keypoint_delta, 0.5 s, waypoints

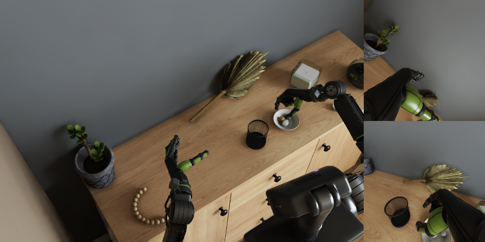R 348 1442 1042, -47 82 -32, -61 -5 79, 24, tips 15 20 124, 15 74 125, 6 43 74, -10 40 66, -21 39 59. L -12 1210 745, 59 -3 81, 79 -18 -58, 96, tips 15 12 123, 21 -106 124, 4 -106 125, -13 -107 122, -28 -104 102. Camera 2373, -3 82 57, 100 3 0

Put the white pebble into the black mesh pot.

R494528544595522512574526469t500501500i499499500m500501501r500500500l500500500 L500500500500500499500500499
